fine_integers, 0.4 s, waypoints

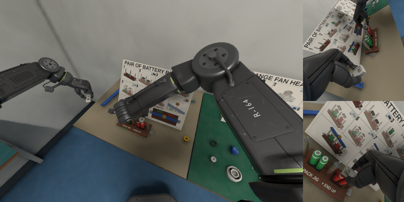R 479 35 101, 0 0 -100, 89 -46 0, 9, tips 13 25 104, 13 54 105, 6 38 53, -8 35 48, -18 35 43. L 586 296 157, 0 0 -100, -15 99 0, 9, tips 13 -24 104, 13 -54 105, 6 -38 53, -8 -35 47, -18 -35 42. Base. Camera 134 -3 600, 67 -5 -74, -7 -100 0
47855,3504,10096,26793,16370,-26,866,1297,2467,10446,1260,5419,10517,557,3768,5275,-801,3497,4758,-1828,3472,4333,58563,29629,15750,-2381,31292,-43,906,1255,-2408,10409,1271,-5354,10503,569,-3794,5258,-798,-3517,4746,-1828,-3528,4240,0,0,0

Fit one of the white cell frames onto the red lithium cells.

47824,3361,9816,26746,16506,36,0,1394,3788,10025,1445,4135,10133,556,3771,5268,-900,3609,4645,-1807,3491,4305,58550,29621,15757,-2394,31296,-32,0,1362,-3740,10035,1457,-4098,10056,568,-3796,5250,-898,-3615,4649,-1805,-3533,4226,2,0,0
